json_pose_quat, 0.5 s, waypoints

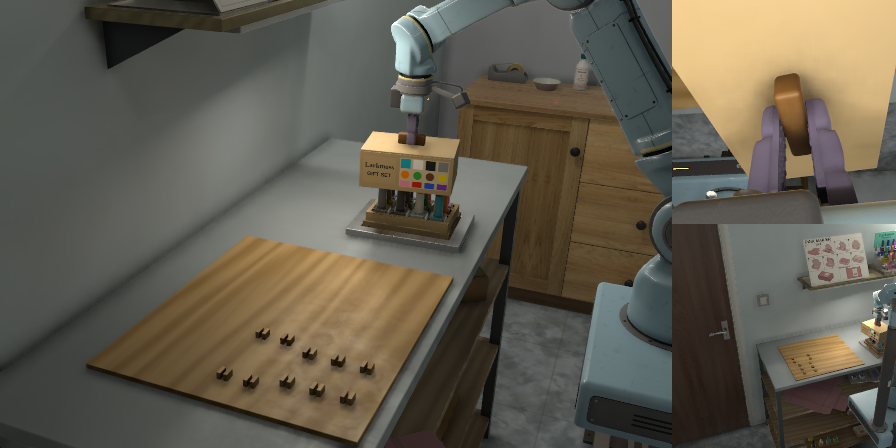R 560 -199 204, 0 0 -100, 14 -99 0, 14. Base. Camera 186 1133 634, 34 -85 -41, -93 -37 2
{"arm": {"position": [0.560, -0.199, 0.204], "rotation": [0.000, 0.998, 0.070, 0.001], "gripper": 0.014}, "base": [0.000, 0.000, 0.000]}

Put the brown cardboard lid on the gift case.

{"arm": {"position": [0.556, -0.227, 0.147], "rotation": [0.000, 1.000, 0.018, 0.000], "gripper": 0.000}}
